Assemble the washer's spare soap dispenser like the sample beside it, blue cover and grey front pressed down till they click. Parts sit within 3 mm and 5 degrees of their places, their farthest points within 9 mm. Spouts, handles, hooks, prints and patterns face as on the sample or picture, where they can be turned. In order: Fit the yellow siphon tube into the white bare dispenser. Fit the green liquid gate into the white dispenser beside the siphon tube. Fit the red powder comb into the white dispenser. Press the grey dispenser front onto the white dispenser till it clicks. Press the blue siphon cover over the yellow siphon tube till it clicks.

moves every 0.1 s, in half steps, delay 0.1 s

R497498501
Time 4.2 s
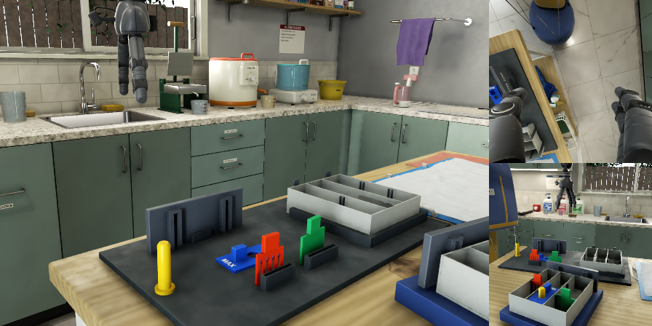C514 R441517479500600500462500593152t500408677i515590678m485590678e483403382

R500492492
R505484476
R512486454500498500500
R519500433500494500500t500501500i500499500m500499500
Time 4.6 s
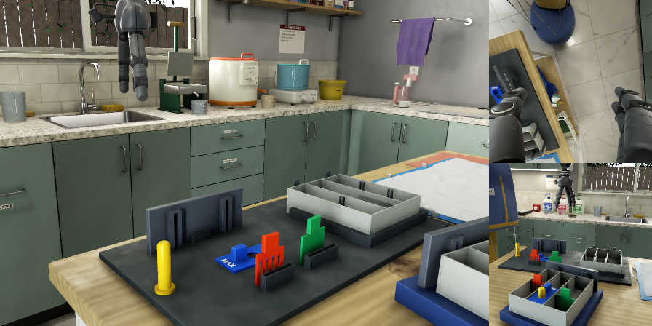C514 R442516476500600500462500593152t500408677i515590678m485590678e484403379

R526518416502492501500t500509500i500491500m500491500e541508423
R529528406502490501500t500512500i500488500m500488500e544512413
R530530403502490501500t500511500i500489500m500489500e543518409
R530532403499490502500t500508499i500490499m500490499e541522408
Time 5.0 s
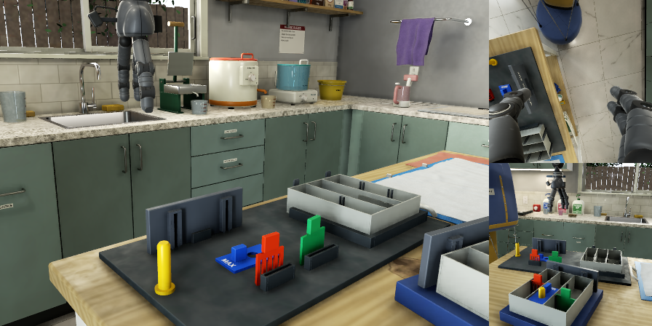C514 R448520458500600502456498590139t500418677i515580679m485580679e492403364

R530532405499490502500t500506500i500489500m500489500e538524407
R530532405500490500500t500506500i500489500m500489500e534524406
R530532405500490500500t500506500i500488500m500488500e530526403
R530532403500490500500t500507500i500489500m500489500e527528400
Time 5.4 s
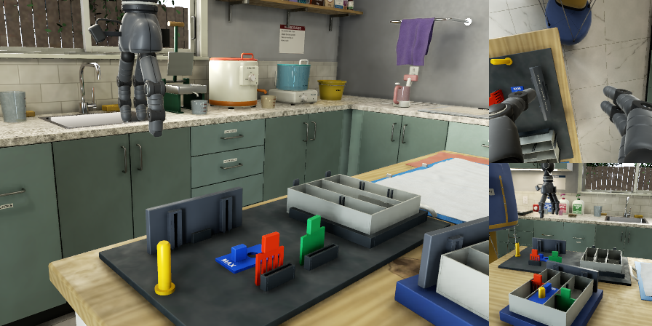C514 R455527438499600503450497587118t500427677i515567678m485567678e499408344

R530532405500488500500t500508500i500489500m500489500e523530398
R530532405499488502500t500508500i500488500m500488500e518530395
R530532405499490502500t500509500i500488500m500488500e514532393
R530532403500490500500t500509500i500488500m500488500e511534390
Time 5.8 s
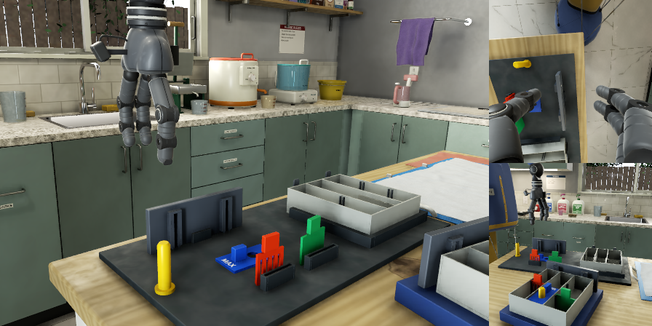C514 R462534417497600504443495582095t500436677i515553678m485553678e504413322

R529532406500490500500t500509500i500488500m500488500e507536391
R526530410500490500500t500509500i500488500m500488500e502538394
R526528418500492500500t500509500i500488500m500488500e496536400
R523526426500492500500t500511500i500488500m500488500
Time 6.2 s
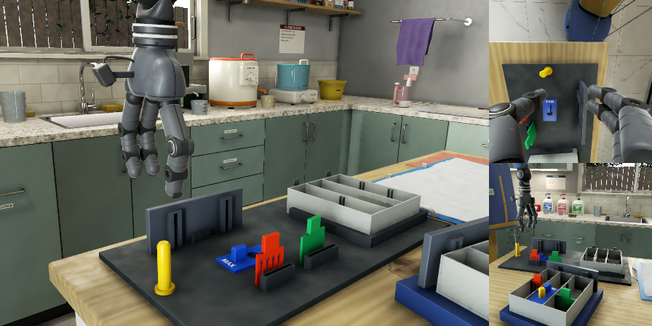C514 R469541398497600505437494578070t500447677i515539678m485539678e506420300

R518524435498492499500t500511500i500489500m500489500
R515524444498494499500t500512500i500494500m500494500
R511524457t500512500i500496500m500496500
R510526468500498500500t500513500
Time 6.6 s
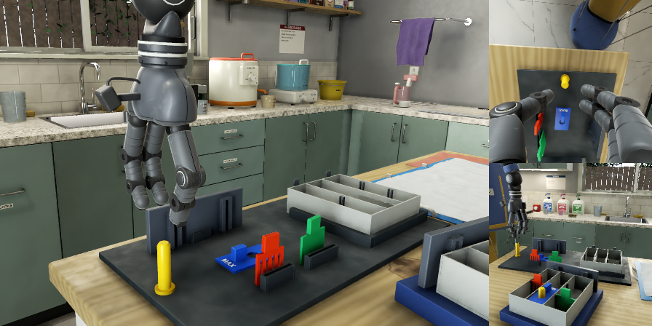C514 R473547385496600505434493575045t500460677i515528678m485528678e505427283

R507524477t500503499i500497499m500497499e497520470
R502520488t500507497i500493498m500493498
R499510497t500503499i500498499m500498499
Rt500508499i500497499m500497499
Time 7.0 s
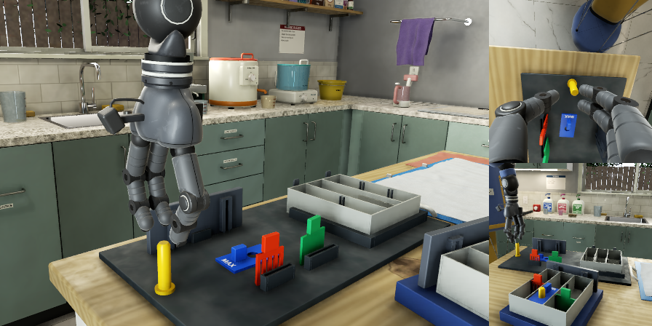C514 R475552380496600505433493574031t500469675i515523677m485523677e504431278

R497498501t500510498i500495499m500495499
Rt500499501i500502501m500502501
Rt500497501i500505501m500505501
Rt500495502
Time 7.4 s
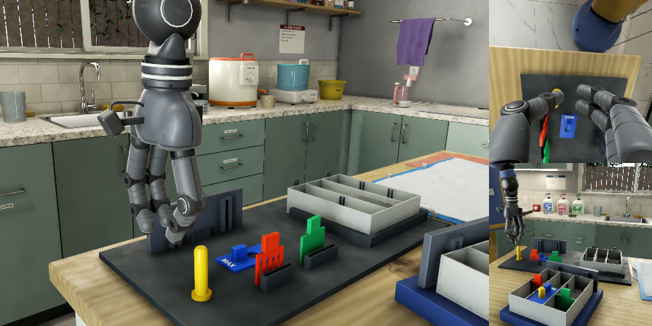C514 R475552380496600505433493574024t500475675i515522677m485522677e505432278

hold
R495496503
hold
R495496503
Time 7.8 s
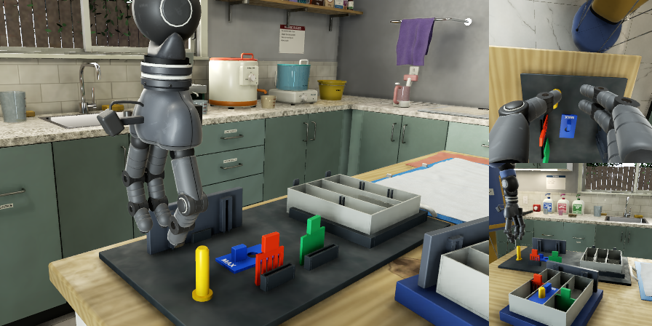C514 R475552380496600505433493574032t500472676i515527678m485527678e505432278

hold
hold
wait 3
R513498498
R531498495
